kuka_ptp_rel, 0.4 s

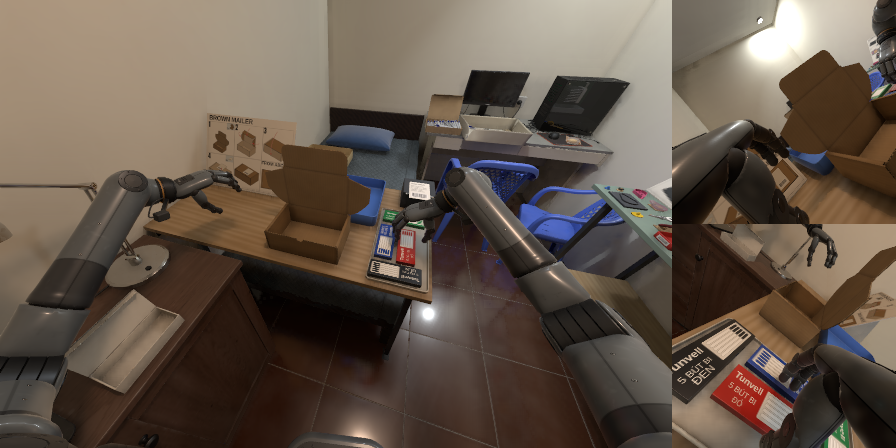R joints 46 38 -25 75 82 -84 -53, 648 -183 56, 0 0 -100, 18 98 0, 64, tips 17 7 124, 27 87 125, 6 87 125, -16 87 121. L joints 15 54 8 95 91 -55 -36, 648 380 166, 43 -31 -85, -69 50 -53, 66, tips 17 -6 124, 27 -88 125, 6 -88 124, -16 -88 121. Torso joints 623. Base. Head 5 42. Camera 134 8 555, 74 7 -67, 9 -100 0

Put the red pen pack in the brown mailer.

R: PTP_REL {A1 -1.49, A2 -0.45, A3 -0.30, A4 -2.10, A5 -0.30, A6 1.36, A7 -2.98}
R: GRIP(64.5)
L: PTP_REL {A1 0.14, A2 -0.03, A3 -0.14, A4 -0.14, A5 -0.05, A6 0.01, A7 -0.01}
L: GRIP(66.0)
